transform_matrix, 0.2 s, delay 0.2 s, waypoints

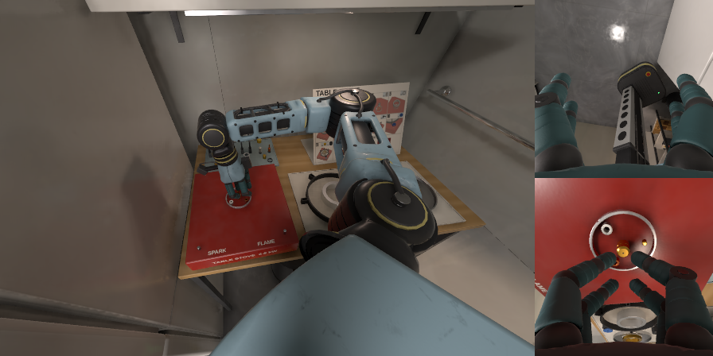R 386 -281 960, -14 -14 -98, 69 -72 1, 15, tips 18 -16 131, 19 15 131, -19 14 131, -19 -14 131. L 156 459 1133, -5 7 -100, 83 -55 -8, 112, tips 19 66 131, 19 -66 131, -19 -66 131, -19 66 131. Base. Head -50 47. Camera 102 -61 1397, 44 -52 -74, -76 -64 0
right matrix: 0.706 0.694 -0.138 0.386 0.679 -0.720 -0.143 -0.281 -0.198 0.007 -0.980 0.960; gripper: 0.015; thumb: 0.018 -0.016 0.131; index: 0.019 0.015 0.131; middle: -0.019 0.014 0.131; ring: -0.019 -0.014 0.131
left matrix: 0.553 0.832 -0.046 0.156 0.833 -0.550 0.068 0.459 0.031 -0.076 -0.997 1.133; gripper: 0.112; thumb: 0.019 0.066 0.131; index: 0.019 -0.066 0.131; middle: -0.019 -0.066 0.131; ring: -0.019 0.066 0.131
base: 0.000 0.000 0.000
head: -0.870 0.827

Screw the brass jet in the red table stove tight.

right matrix: -0.129 0.991 0.026 0.401 0.972 0.131 -0.194 -0.286 -0.195 0.000 -0.981 0.962; gripper: 0.004; thumb: 0.018 -0.012 0.131; index: 0.019 0.009 0.131; middle: -0.019 0.009 0.130; ring: -0.019 -0.009 0.130
left matrix: 0.553 0.832 -0.044 0.156 0.833 -0.550 0.068 0.459 0.032 -0.074 -0.997 1.133
head: -0.880 0.826
